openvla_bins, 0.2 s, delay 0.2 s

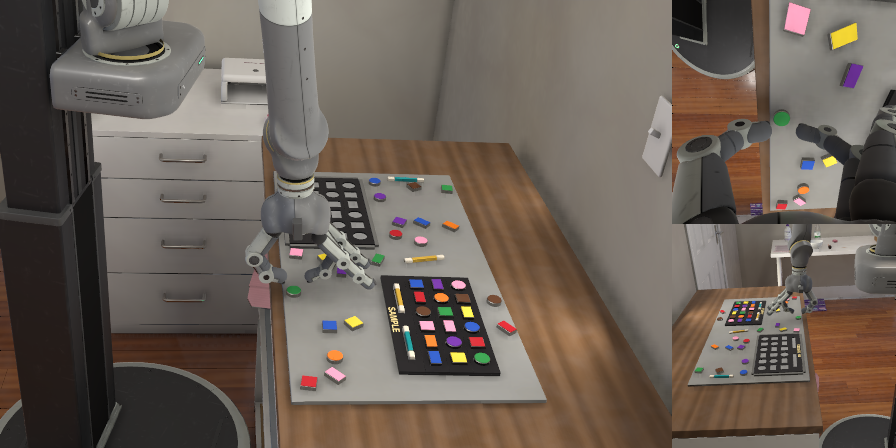R -69 95 1501, -2 85 52, 100 -3 9, 29, tips 0 -27 158, 30 122 160, 0 25 160, -30 122 160. Base. Camera 899, 8 -85 -52

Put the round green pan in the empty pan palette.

128 136 133 128 128 128 49 128 128 128 128 128 128 128 128 128 128 128 128 128 128 128
